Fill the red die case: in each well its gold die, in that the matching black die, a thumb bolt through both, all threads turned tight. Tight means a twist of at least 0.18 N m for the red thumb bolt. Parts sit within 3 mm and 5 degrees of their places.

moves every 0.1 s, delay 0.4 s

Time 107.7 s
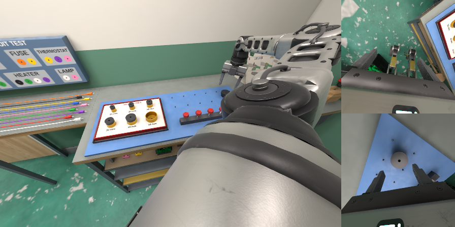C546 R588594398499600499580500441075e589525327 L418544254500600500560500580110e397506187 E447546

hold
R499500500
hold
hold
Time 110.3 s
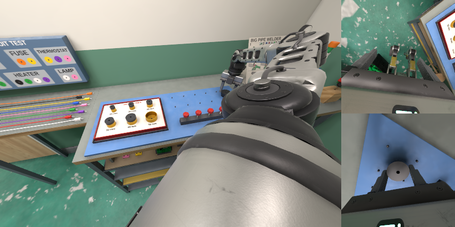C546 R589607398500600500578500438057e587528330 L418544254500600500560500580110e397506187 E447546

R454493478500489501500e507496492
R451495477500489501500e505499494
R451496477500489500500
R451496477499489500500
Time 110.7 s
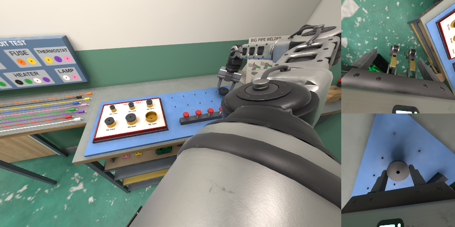C546 R579601393501600500585499447057e591523325 L418544254500600500560500580110e397506187 E447546

R451496478499490501500
R451497478500490501500
R452496477500489500500
R452496477500489500500
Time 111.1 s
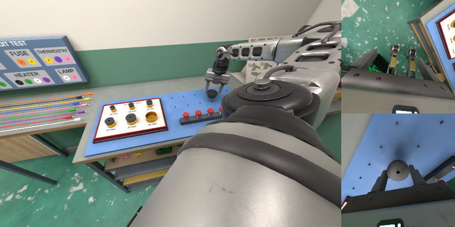C546 R558599384501600501593499462057e592523324 L418544254500600500560500580110e397506187 E447546

R451496477499489500500
R451496477499489500500
R452496478500489500500
R452496478500489501500
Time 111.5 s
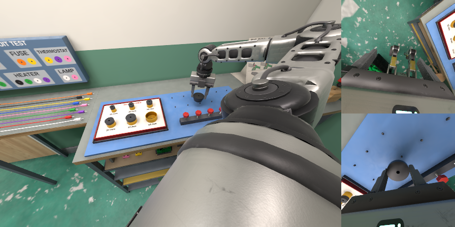C546 R536597374500600500598500478057e588525329 L418544254500600500560500580110e397506187 E447546

R451496477500489501500
R451496477500489500500
R452496478500489500500
R456497480500490501500e463513517
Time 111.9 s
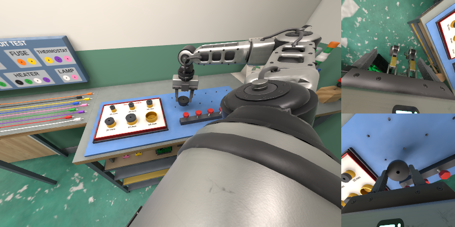C546 R515596364501600500600499495057e579531338 L418544254500600500560500580110e397506187 E447546

R461499482500490501500e464508514
R469501485500489500500
R477504489500489500500
R485505493499491500500
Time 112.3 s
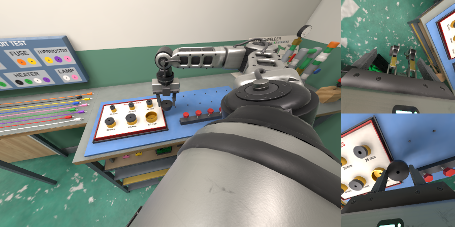C546 R496594356500600500600500509057e567537345 L418544254500600500560500580110e397506187 E447546

R492506496499493500500
hold
hold
hold
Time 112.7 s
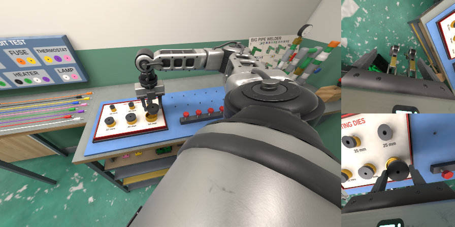C546 R482594349500600500597500525057e554539350 L418543254500600500560500580110e397506187 E447546

hold
hold
R500503500
R500506500
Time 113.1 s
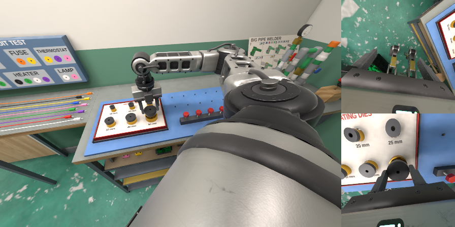C546 R479596348500600500595500531057e551540350 L418544254500600500560500580110e397506187 E447546

R500507500
R500507500
R500508499
R500508499
R500507500
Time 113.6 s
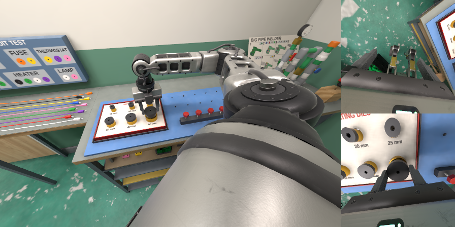C546 R480598348500600500595500531057e551541350 L418544254500600500560500580110e397506187 E447546

R500505501
R500503500
hold
hold
